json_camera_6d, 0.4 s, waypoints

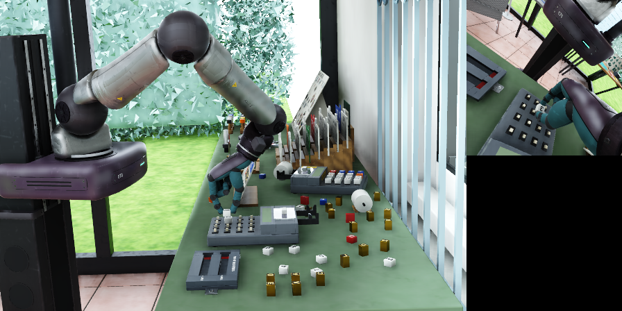R -18 125 1474, 5 98 21, -100 4 6, 6, tips 15 30 124, 16 58 126, 7 45 63, -10 43 56, -22 42 51. Base. Camera 501, -5 -98 -21
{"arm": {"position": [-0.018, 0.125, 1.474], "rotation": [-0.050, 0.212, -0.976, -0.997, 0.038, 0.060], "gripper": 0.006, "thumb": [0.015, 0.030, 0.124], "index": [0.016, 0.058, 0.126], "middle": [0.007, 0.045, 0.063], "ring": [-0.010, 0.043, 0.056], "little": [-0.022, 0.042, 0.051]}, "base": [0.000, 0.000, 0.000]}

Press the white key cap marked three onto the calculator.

{"arm": {"position": [-0.018, 0.133, 1.475], "rotation": [-0.054, 0.202, -0.978, -0.997, 0.038, 0.063], "gripper": 0.000, "thumb": [0.018, 0.047, 0.119], "index": [0.019, 0.042, 0.120], "middle": [0.007, 0.044, 0.063], "ring": [-0.011, 0.043, 0.056], "little": [-0.022, 0.042, 0.051]}, "base": [0.000, 0.000, 0.000]}
